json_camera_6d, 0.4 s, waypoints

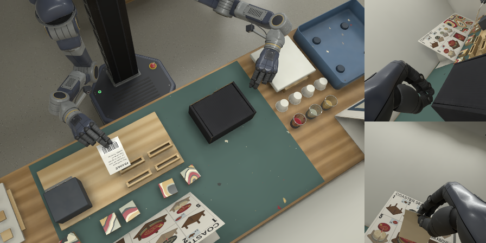R -245 69 1048, 71 68 19, 24 2 -97, 0, tips 15 40 123, 23 51 125, 6 51 125, -10 43 56, -22 42 50. L 267 -136 1197, -23 79 57, 27 -51 82, 0, tips 15 -41 124, 24 -50 125, 7 -50 125, -10 -41 60, -22 -41 55. Base. Camera 1211, 3 -36 -93
{"right": {"position": [-0.245, 0.069, 1.048], "rotation": [0.664, -0.732, 0.150, 0.240, 0.020, -0.970], "gripper": 0.000, "thumb": [0.015, 0.040, 0.123], "index": [0.023, 0.051, 0.125], "middle": [0.006, 0.051, 0.125], "ring": [-0.010, 0.043, 0.056], "little": [-0.022, 0.042, 0.050]}, "left": {"position": [0.267, -0.136, 1.197], "rotation": [-0.936, -0.339, 0.097, 0.270, -0.511, 0.816], "gripper": 0.000, "thumb": [0.015, -0.041, 0.124], "index": [0.024, -0.050, 0.125], "middle": [0.007, -0.050, 0.125], "ring": [-0.010, -0.041, 0.060], "little": [-0.022, -0.041, 0.055]}, "base": [0.000, 0.000, 0.000]}

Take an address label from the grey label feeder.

{"right": {"position": [-0.101, -0.009, 1.072], "rotation": [0.663, -0.736, 0.138, 0.232, 0.027, -0.972], "gripper": 0.000, "thumb": [0.017, 0.054, 0.118], "index": [0.021, 0.043, 0.122], "middle": [0.005, 0.045, 0.121], "ring": [-0.010, 0.043, 0.056], "little": [-0.021, 0.042, 0.051]}, "left": {"position": [0.267, -0.136, 1.197], "rotation": [-0.936, -0.339, 0.098, 0.270, -0.511, 0.816], "gripper": 0.001, "thumb": [0.015, -0.045, 0.123], "index": [0.023, -0.048, 0.124], "middle": [0.006, -0.049, 0.124], "ring": [-0.010, -0.042, 0.060], "little": [-0.021, -0.041, 0.055]}, "base": [0.000, 0.000, 0.000]}
